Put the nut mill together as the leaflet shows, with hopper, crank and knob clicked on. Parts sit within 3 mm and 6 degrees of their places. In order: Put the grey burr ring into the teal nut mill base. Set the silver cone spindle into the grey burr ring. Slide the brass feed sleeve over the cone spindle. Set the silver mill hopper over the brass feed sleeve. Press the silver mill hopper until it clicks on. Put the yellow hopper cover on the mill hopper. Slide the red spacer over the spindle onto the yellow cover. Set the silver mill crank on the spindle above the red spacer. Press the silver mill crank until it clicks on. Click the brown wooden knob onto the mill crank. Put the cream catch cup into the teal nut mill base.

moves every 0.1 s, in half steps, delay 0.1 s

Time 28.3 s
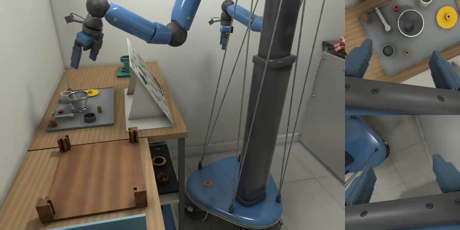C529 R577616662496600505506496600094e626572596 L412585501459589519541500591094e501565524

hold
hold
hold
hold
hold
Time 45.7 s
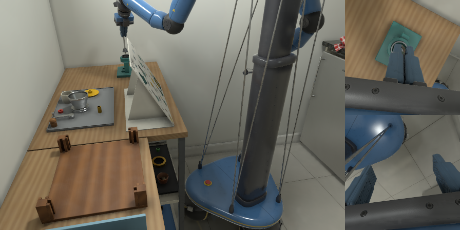C529 R621677607495599509520492598094e651560554 L430591637482590539590500543007e500562567

hold
L500518500
L501536499
L501538499
L500528500
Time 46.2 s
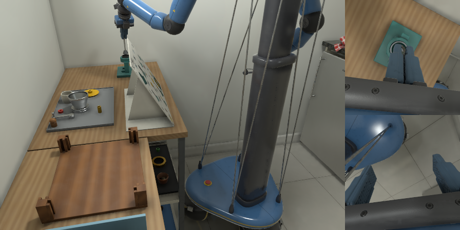C529 R621677607495599509520492598094e651560554 L430596637482590539590500543007e502563566

L500522500
L501518499
L500510500
hold
hold
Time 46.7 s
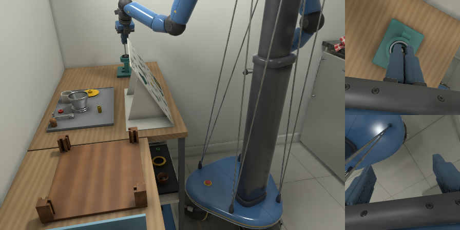C529 R621677607495599509520492598094e651560554 L430601637482590539590500543007e502563566

L501500499500500500511
hold
hold
hold
L500496500
L500476500
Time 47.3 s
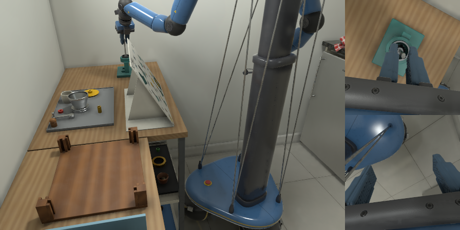C529 R621677607495599509520492598094e651560554 L430601637482590539590500543018e502563566

L500456500
L500452500500504500500
L500458494497508500520
L498472477497514500500
L496488457499520499500
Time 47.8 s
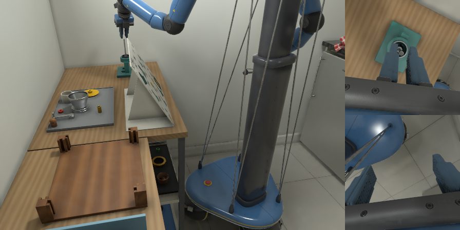C529 R621677607495599509520492598094e651560554 L430590636483591539592500539018e500562567

L493508433499524499500
L488520413499526499500
L486530405499526499500
L484536403497526500500
L481540403497526500500
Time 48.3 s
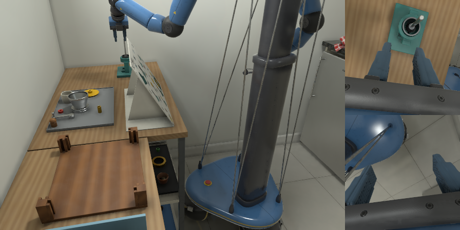C529 R621677607495599509520492598094e651560554 L427595614494591540599500516038e500564557

L480542404497526500500
L480540404497526500500
L480534401497526500500
L482526397496528501500
L483518396496528501500
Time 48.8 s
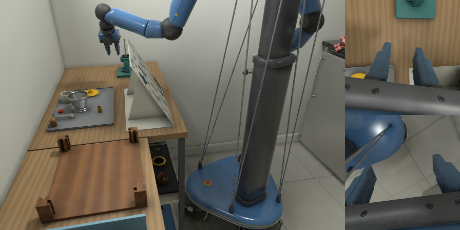C529 R621677607495599509520492598094e651560554 L422605587504592539600500491038e496564548

L486512396496528501500
L487508395496528501500
L486506393497528500500
L485506395497528500500
L485512395497528500500
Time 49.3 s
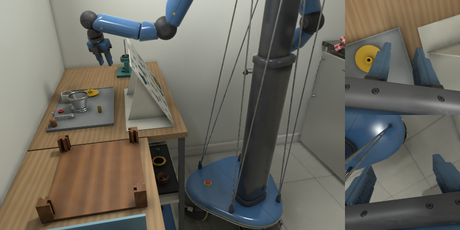C529 R621677607495599509520492598094e651560554 L418608558513593534594500465038e489561539

L485518395496528501500
L489522396496528501500
L496526398497528500500
L506536400499528501500
L512544404497528503500
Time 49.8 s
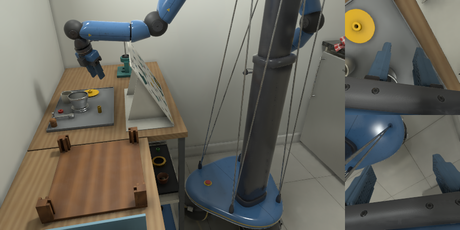C529 R621677607495599509520492598094e651560554 L415614529521594528581499441038e480554529

L515554416497526503500
L514562430496524504500
L511558449496520504500
L504546469498514504500
L499526487497508503500
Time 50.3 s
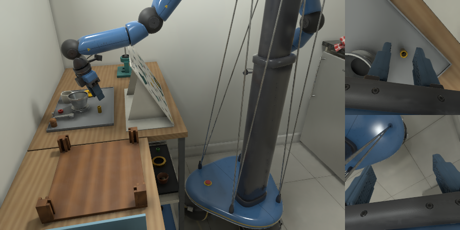C529 R621677607495599509520492598094e651560554 L419631510524595521566500424038e476549522

hold
hold
hold
L501518501
L500534500
